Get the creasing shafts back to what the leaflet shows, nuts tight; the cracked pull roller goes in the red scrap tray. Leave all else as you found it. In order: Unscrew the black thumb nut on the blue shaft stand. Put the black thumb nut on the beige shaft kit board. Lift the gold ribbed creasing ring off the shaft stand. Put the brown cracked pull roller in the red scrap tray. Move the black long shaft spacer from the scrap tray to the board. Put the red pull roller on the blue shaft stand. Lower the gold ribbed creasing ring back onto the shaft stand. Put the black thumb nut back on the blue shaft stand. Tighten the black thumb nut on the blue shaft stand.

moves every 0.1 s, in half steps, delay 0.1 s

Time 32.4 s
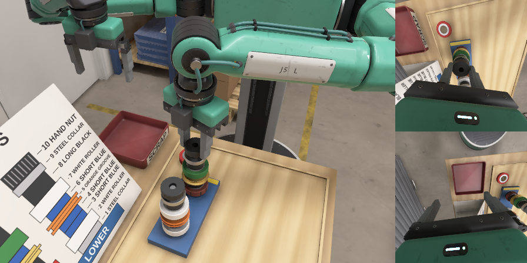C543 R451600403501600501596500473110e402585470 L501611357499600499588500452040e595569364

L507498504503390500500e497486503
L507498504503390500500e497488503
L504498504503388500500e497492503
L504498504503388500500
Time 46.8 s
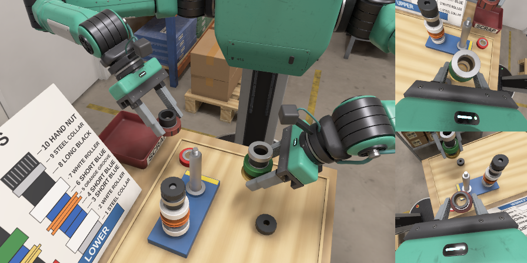C543 R486613376556574463445499416053e401588474 L529619349436574519529500596057e653594365

R436556563501504501500
R436558563501506501500
R437558559500506500500
R442554552500506500500
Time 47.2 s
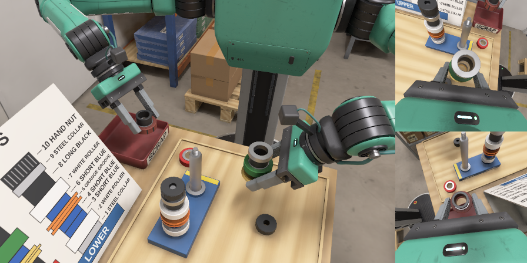C543 R471625389554574460441499419053e399590496 L529619349436574519529500596057e652594365

R449550545
R465538533501502501500
R480522519
R493508510500502500500
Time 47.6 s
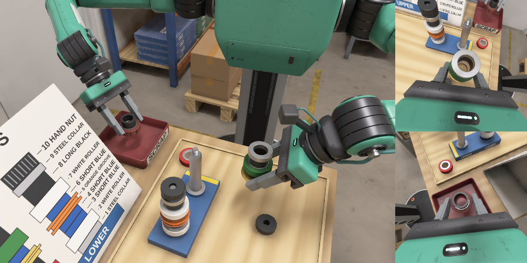C543 R461635398553574459439500421053e400590508 L529619349436574519529500596057e652594365

R498500504
R501498501
hold
hold
hold
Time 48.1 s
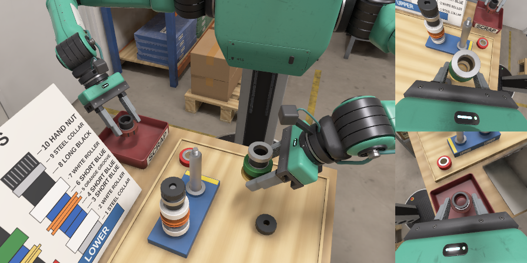C543 R461636398553574458438500421053e400590509 L529619349436574519529500596057e652594365

hold
R504496502
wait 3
R507508504
R511522509
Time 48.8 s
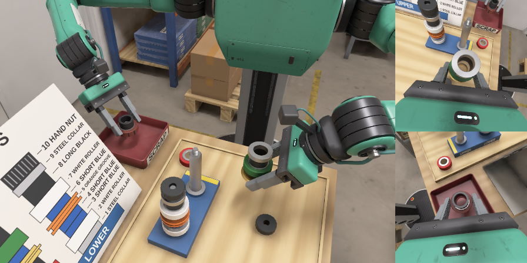C543 R461636398553574458438499421053e400590508 L529619349436574519529500596057e652594365

R511538509
R507546507501500501500
R504538504
R503524503
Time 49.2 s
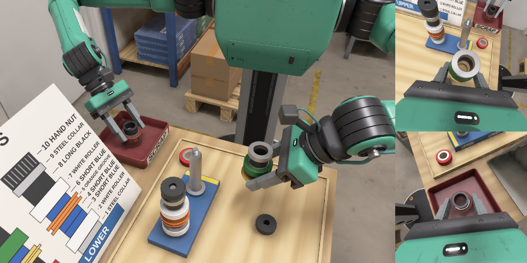C543 R463645400553574459439500421053e400591508 L529619349436574519529500596057e652594365

R501510501500500500500
hold
hold
hold
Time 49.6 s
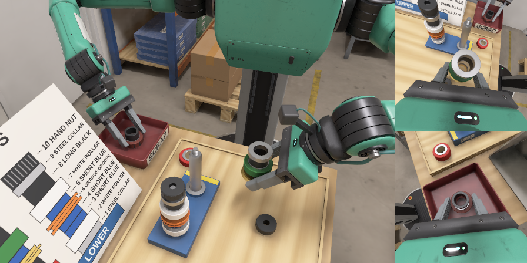C543 R462647400553574459438500421053e400591508 L529619349436574519529500596057e652594365

R503498500500500500515
hold
hold
hold
R503492503
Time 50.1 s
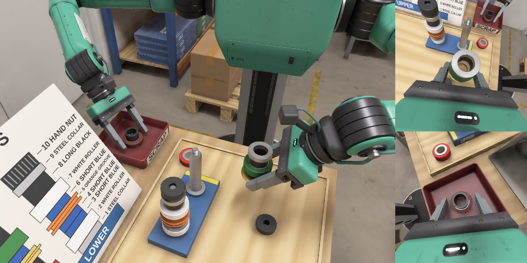C543 R463647399553574459438500421068e400591507 L529619349436574519529500596057e652594365

R503484503
R501478501
R501478501
R501482501
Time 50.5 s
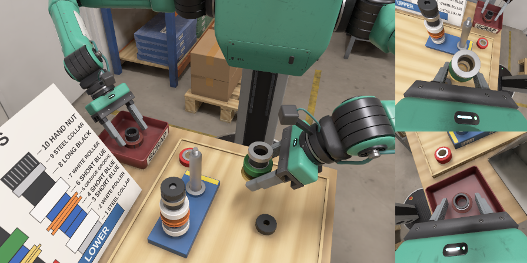C543 R463644400553575459439500421068e400591508 L529619349436574519529500596057e652594365

hold
hold
R501498501500500500460
R501498501500500500460
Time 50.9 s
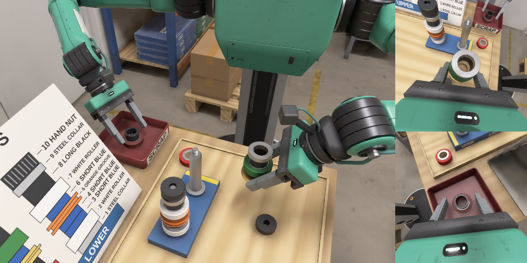C543 R462643399553574459438500421060e400591508 L529619349436574519529500596057e652594365

R501498501500500500465
hold
hold
hold
R503486503
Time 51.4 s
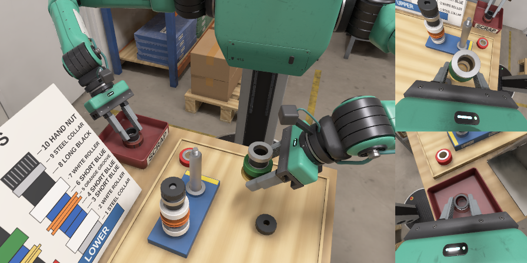C543 R462643399553574459438500421035e400591508 L529619349436574519529500596057e652594365

R503474503
R504466502
R510462499
R531464492500502500500
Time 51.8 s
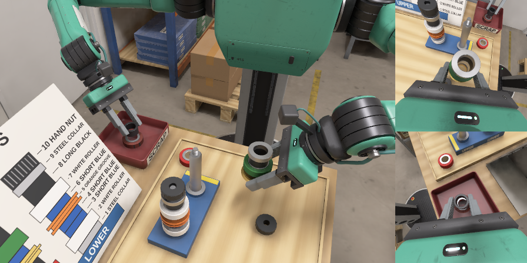C543 R463637399553574459438500421035e400590508 L529619349436574519529500596057e652594365

R554472485500506500500
R577482477500508500500e492502436
R590488473497508500500e497508421
R588494474497508500500e500508415
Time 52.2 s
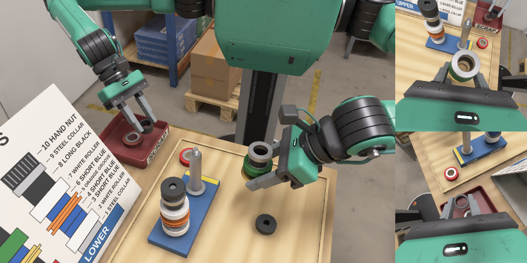C543 R478633394550575456435500424035e399591496 L529619349436574519529500596057e652594365

R577500480499508499500e502510424
R556500486500506500500
R534502495500504500500
R517500500
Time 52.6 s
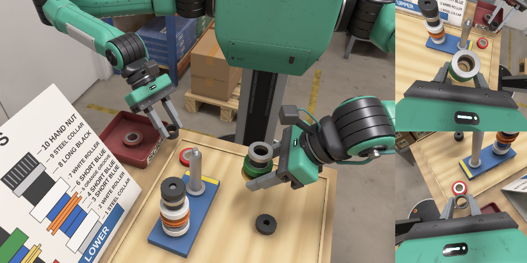C543 R490633391548575454431500428035e400593484 L529619349436574519529500596057e652594365

hold
hold
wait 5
R500500503
hold
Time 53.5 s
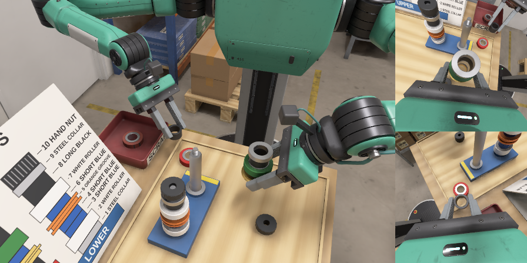C543 R491633391548574454431500428035e400593483 L529619349436574519529500596057e652594365

R501498501
hold
R503498500
R510500493
R520502486
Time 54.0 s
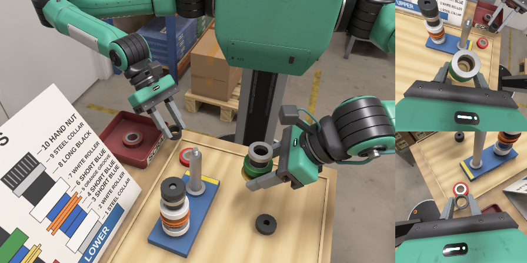C543 R491634390548574454431500428035e400593482 L529619349436574519529500596057e652594365

R533506474
R542514466
R538524470
R526530481
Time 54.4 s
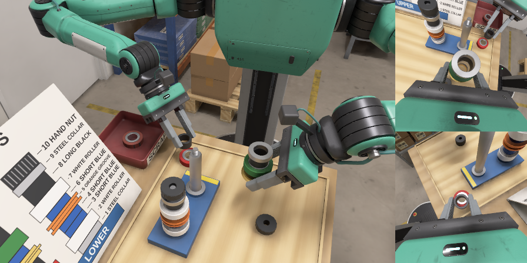C543 R498637384548575454431500428035e402596470 L529620349436574519529500596057e652594365

R514528492
R504520499
hold
hold
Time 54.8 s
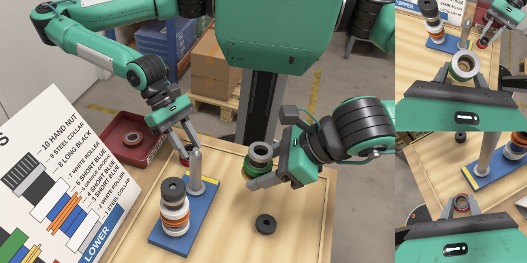C543 R500642383548574454431500428035e403599468 L529619349436574519529500596057e652594365

R501500501
hold
R501500501500500500533
hold
hold
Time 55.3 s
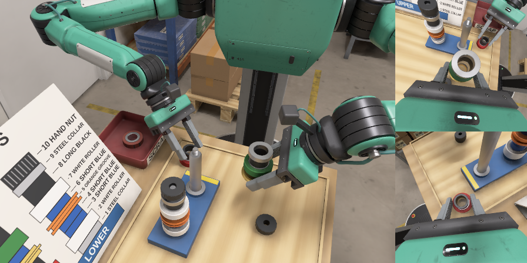C543 R500642382548574454431500428067e403599468 L529619349436574519529500596057e652594365

hold
R501498501
R501506501
R501516501
R501520501e502502496
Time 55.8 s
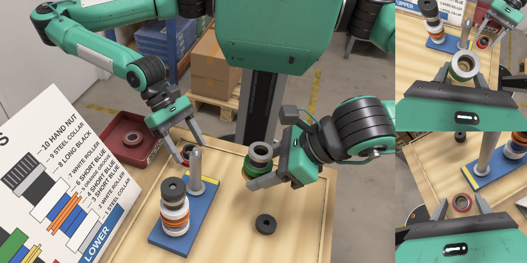C543 R500643382548574454431500428068e403600468 L529619349436574519529500596057e652594365

R501518501
R501510501
hold
hold
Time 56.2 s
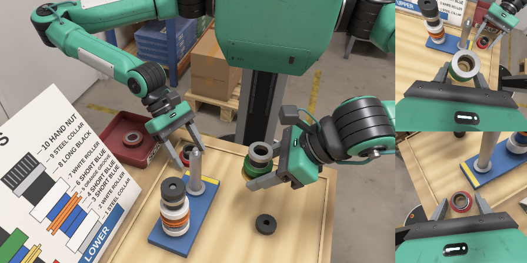C543 R500647382548574454431500428068e403600468 L529619349436574519529500596057e652594365

R503498503500500500474
hold
hold
hold
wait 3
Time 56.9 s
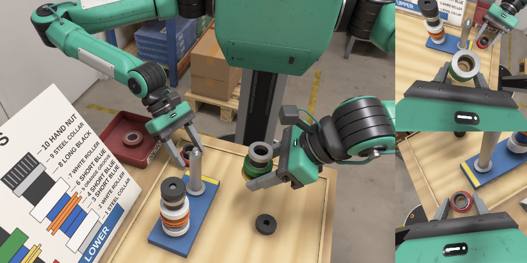C543 R500647382548574454431500428053e403600468 L529619349436574519529500596057e652594365

hold
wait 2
R501486501
R501472501
R500450497
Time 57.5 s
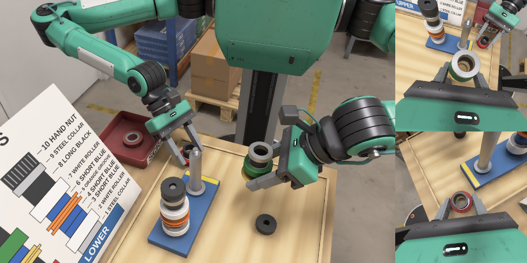C543 R500644382549574454431500428053e403599468 L529619349436574519529500596057e652594365

R497428491
R498412483
R498404474
R498402466e510458463
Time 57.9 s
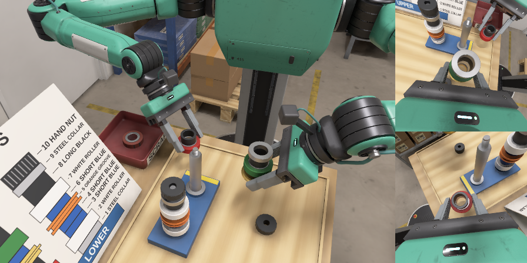C543 R499627378548574454431500428053e403593465 L529619349436574519529500596057e652594365

R498408458 Le496500498
R504412446e520470445
R509424439e526478437
R516456438500502500500e526484440
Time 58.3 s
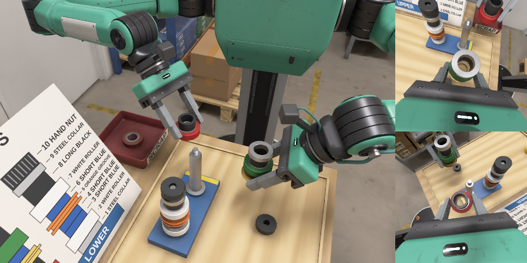C543 R500609367549575454431500427053e407585455 L529619349436574519529500596057e653593365

R520476440e530492439
R520496457e524502453
R515504475e515500472
R507506490e506500489
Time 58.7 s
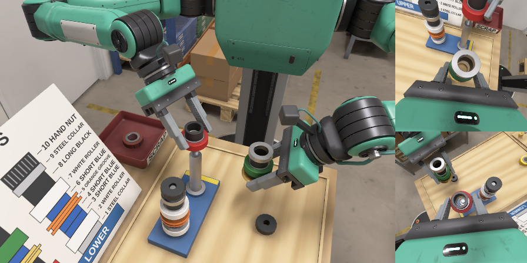C543 R503607357548575454431501428053e411584445 L529619349436574519529500596057e653593365

Re502506496
hold
hold
hold
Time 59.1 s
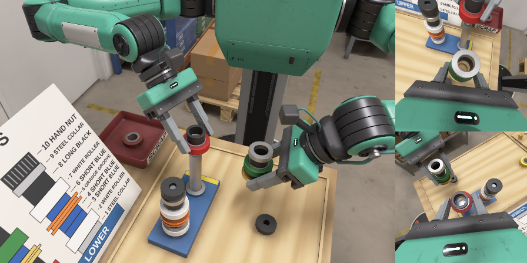C543 R504607356548574454431500428053e412584445 L529619349436574519529500596057e653593365

hold
R500508503
R500518503
R500526503
R501528504
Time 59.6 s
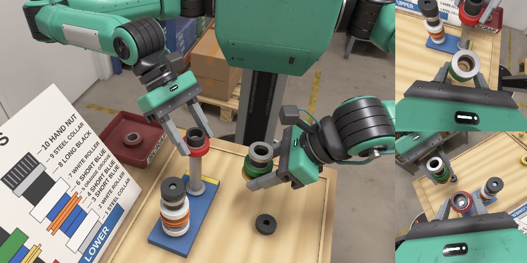C543 R503610356548575454431500428053e411586445 L529619349436574519529500596057e653593365

R501532504
R500534503
R501538501
R501546501
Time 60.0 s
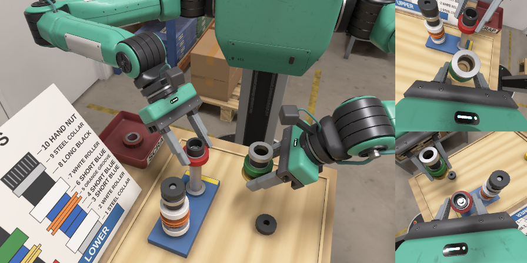C543 R503618356548574454431500428053e411590446 L529619349436574519529500596057e653593365

R500560503
R500572503
R500570503e503526500
R501554501
